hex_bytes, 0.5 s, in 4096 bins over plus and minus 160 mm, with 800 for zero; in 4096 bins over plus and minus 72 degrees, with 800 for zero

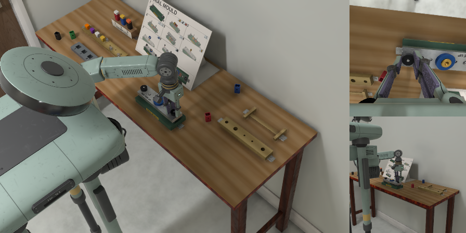R -128 1359 1180, 0 100 0, -73 0 69, 27. Base. Camera 1437, -7 76 64, 100 9 0

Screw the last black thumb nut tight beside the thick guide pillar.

800800800800800800AFB800800800
